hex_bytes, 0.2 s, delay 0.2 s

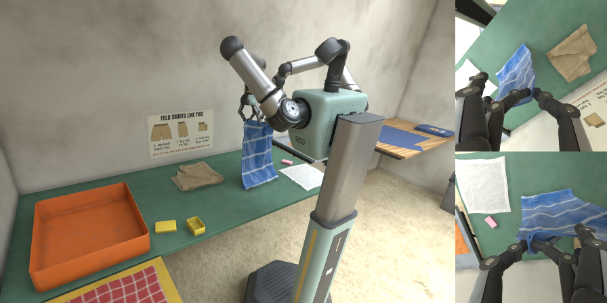R 309 432 1463, 0 100 0, -85 0 -53, 2, tips 0 -13 143, 23 78 145, 0 7 143, -23 83 144. L 136 406 1352, -1 100 -1, -97 -1 23, 0, tips 0 10 144, 23 -77 146, 0 -8 145, -23 -77 145. Base. Camera 830, 3 42 91, 100 -7 0

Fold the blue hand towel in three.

70A8038C8800800800FFF8008008008008008008008008008008008007518A98C8800800800FFF800800800800800800800800800800800800800800800
